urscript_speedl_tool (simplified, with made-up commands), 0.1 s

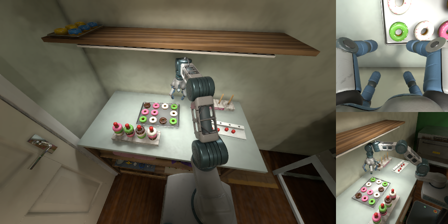R 79 574 694, -1 99 11, -62 -9 78, 83, tips 0 -51 157, 51 0 157, 0 51 157, -51 0 157. Base. Camera 707, 0 75 66, 100 0 0

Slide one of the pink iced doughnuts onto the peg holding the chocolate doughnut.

speedl(in_tool([0.196, 0.115, 0.060, 0.01, 0.05, -0.03]), a=5)
rq_move(122)
set_thumb([0.000, 0.000, 0.000])
set_index([0.000, 0.000, 0.000])
set_middle([0.000, 0.000, 0.000])
set_ring([0.000, 0.000, 0.000])
set_base([0.000, 0.000, 0.00])
